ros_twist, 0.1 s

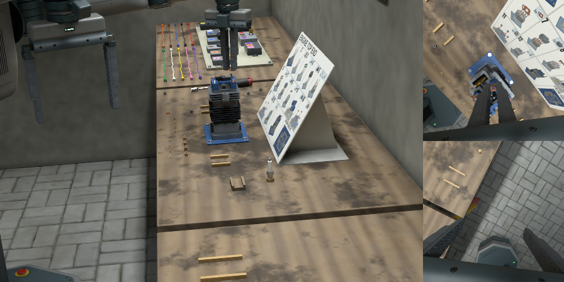R 732 -404 348, 0 0 -100, -64 -77 0, 128. L 666 416 208, 0 0 -100, 100 0 0, 13. Base. Camera 1491 -1371 734, -42 83 -36, 90 43 -6

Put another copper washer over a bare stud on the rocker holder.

right_twist: {linear: {x: -0.003, y: 0.001, z: 0.003}, angular: {x: 0.00, y: 0.00, z: 0.00}}
right_gripper: {position: 0.128}
left_twist: {linear: {x: 0.000, y: 0.000, z: 0.000}, angular: {x: 0.00, y: 0.00, z: 0.00}}
left_gripper: {position: 0.000}
cmd_vel: {linear: {x: 0.000, y: 0.000}, angular: {z: 0.00}}
